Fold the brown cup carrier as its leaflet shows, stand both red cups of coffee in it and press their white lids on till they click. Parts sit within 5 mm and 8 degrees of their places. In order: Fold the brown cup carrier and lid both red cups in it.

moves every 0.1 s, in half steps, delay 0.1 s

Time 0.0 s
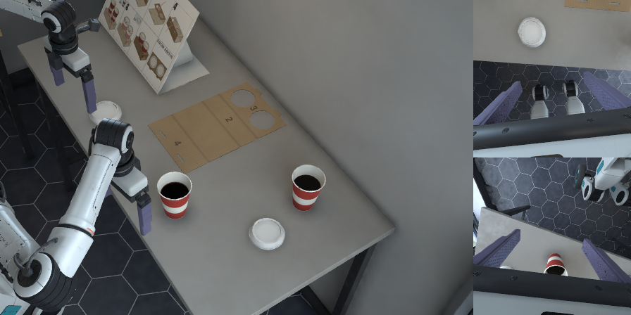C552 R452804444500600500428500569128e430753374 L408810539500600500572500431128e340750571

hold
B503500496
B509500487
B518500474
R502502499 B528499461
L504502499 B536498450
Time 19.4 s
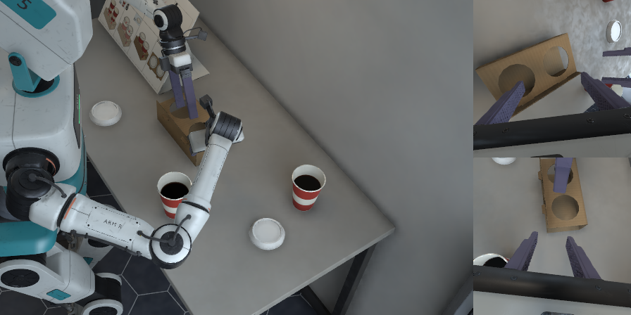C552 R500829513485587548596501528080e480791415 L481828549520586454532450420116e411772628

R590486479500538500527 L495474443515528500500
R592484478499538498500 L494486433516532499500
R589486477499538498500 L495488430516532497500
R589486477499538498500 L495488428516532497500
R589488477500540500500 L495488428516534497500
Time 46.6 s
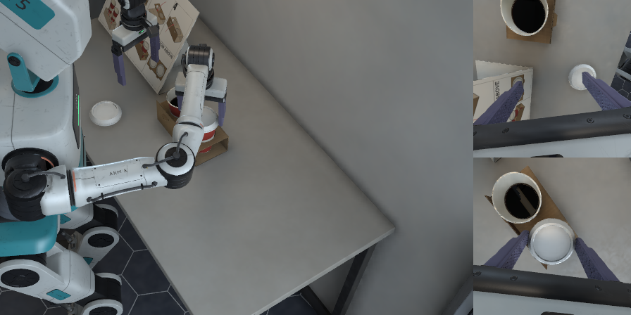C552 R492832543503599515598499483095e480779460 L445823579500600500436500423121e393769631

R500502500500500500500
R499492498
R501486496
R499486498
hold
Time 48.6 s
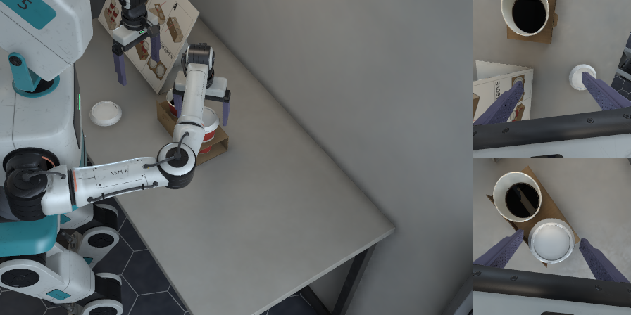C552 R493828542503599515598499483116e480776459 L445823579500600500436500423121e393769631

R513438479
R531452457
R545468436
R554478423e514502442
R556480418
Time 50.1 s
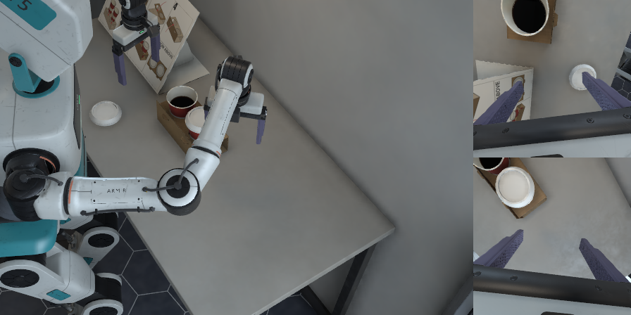C552 R514812512503599515598499483116e484771437 L445823579500600500436500423121e393770631

B491500500
B477500500
B461500500
B450500500
B446500500
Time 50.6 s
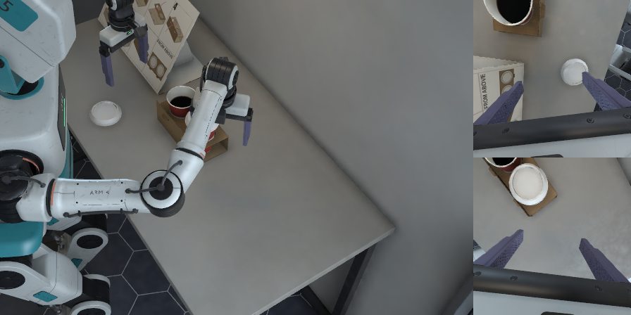C552 R499812509503599515598499483116e469771434 L430823577500600500436500423121e378770629

B448500500
B456500500
B469500500
B486500500
hold
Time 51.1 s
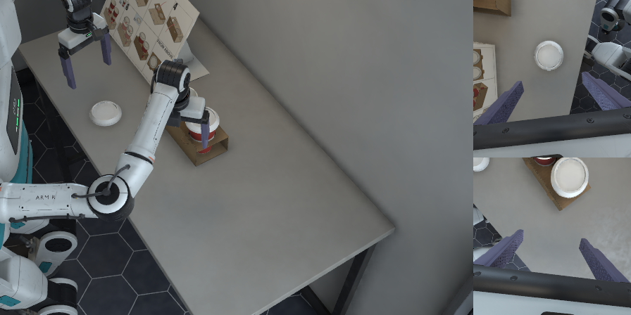C552 R479812506504599515598499483116e449770431 L410823573500600500436500423121e358770626

hold
hold
hold
hold
hold
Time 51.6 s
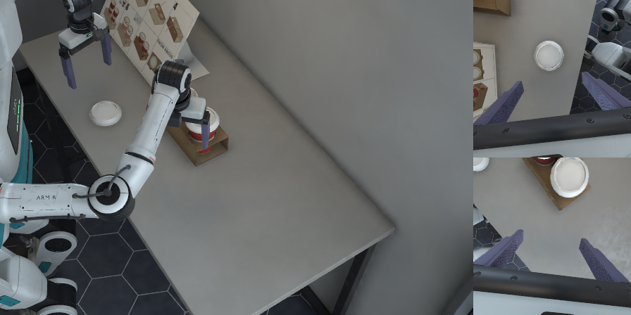C552 R480812506503599515598499483116e450771431 L411823574500600500436500423121e359770626

L505516496
L510534493
L516552491
L520566490
L521572487
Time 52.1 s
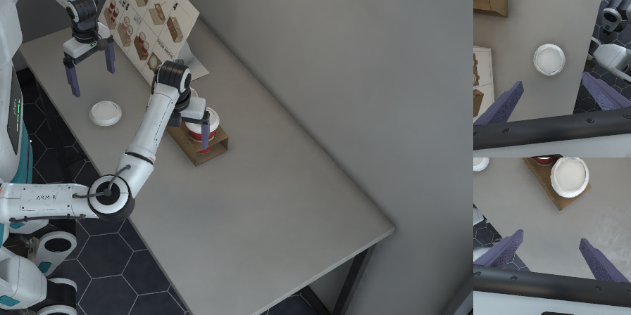C552 R480812506503599515598499483116e450770431 L414834572499600500436500423121e362772626

L521572487
L517568488
L514566492
L509564495
L502558499
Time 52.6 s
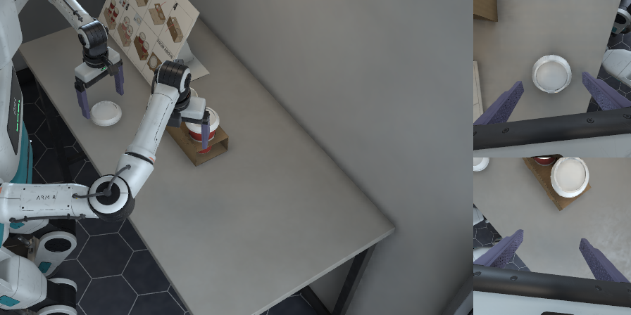C552 R480812506503599515598499483116e449770431 L418853569499600500436500423121e369777624

L500542500
L500528500e504502499
L500514500
hold
hold
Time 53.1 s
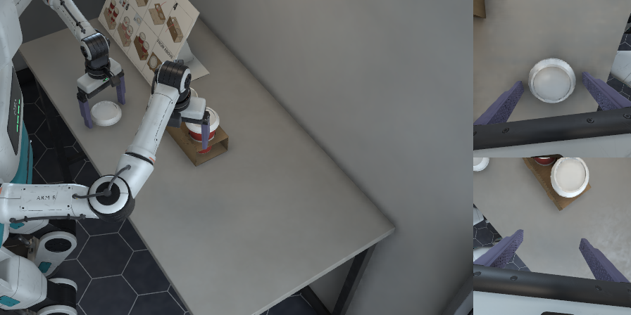C552 R480812506503599515598499483116e449771431 L418860569500600500436500423121e369778624

L500500500500500500460
L500500500500500500460
L500500500500500500460
L500500500500500500471
hold
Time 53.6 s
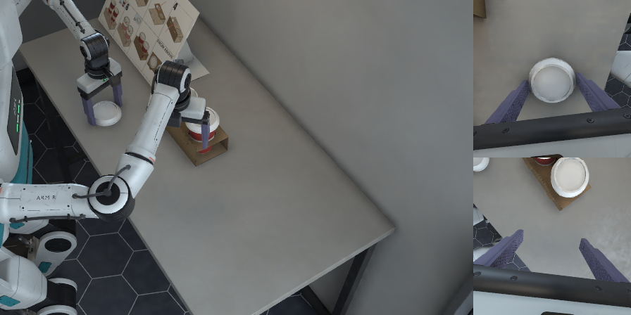C552 R480812506503599515598499483116e449771431 L418860569500600500436500423095e369778624

hold
hold
hold
hold
hold
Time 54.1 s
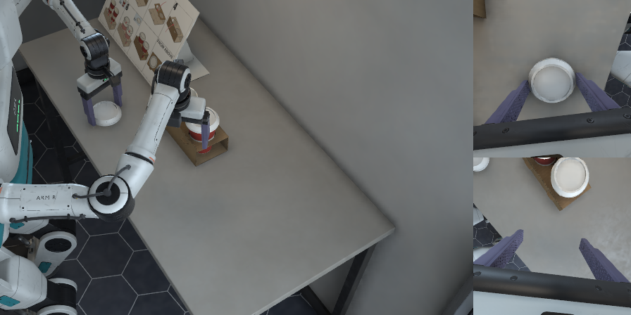C552 R480812506503599515598499483116e449771431 L418860569500600500436500423095e369778624

L502502499
hold
hold
hold
L500482500
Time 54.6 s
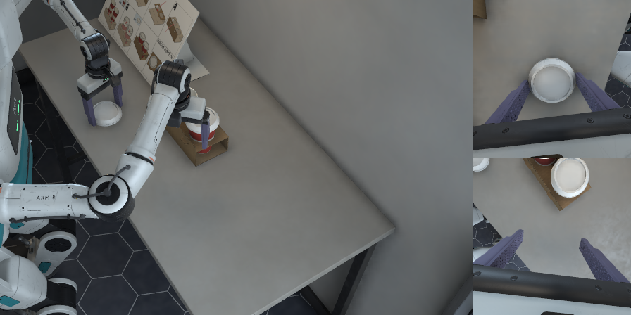C552 R480812506503599515598499483116e449771431 L418860569500600500436500423095e370778624

L504460501
L521438502
L542426502
L561428502
L573432501
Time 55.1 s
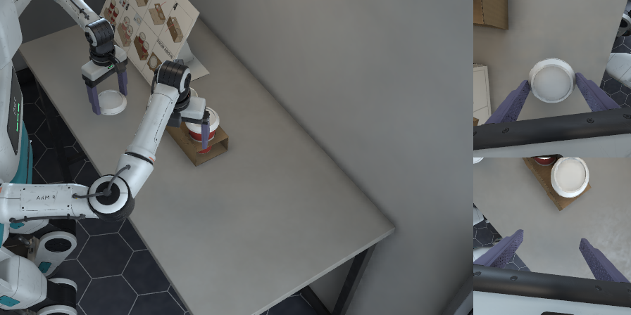C552 R480812506503599515598499483116e449771431 L427844570500600500436500423095e374774623

L580436501e555472481
L580438503e556472477
L582442502e558476472
L586448501e559474467
L589458502
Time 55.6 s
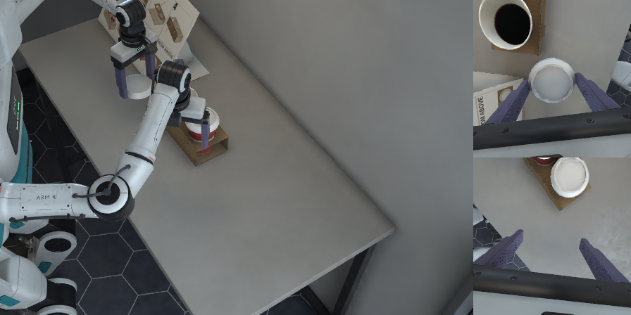C552 R480812506503599514598499483116e450770431 L449827570499600500436499423095e390767616

L585470503
L568482502
L547492502
L523498501
hold
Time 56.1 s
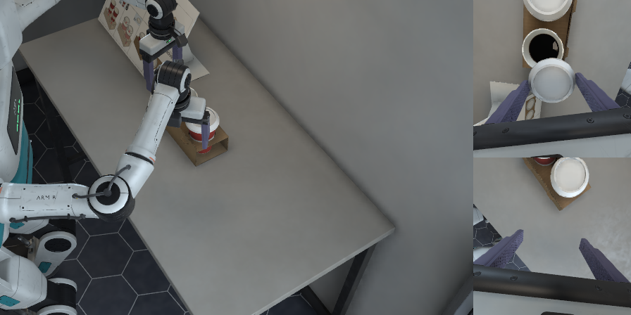C552 R480812506503599515598499483116e449770431 L464822570499600500436500423095e401764608

hold
hold
L512504492
L528506483
L544508474
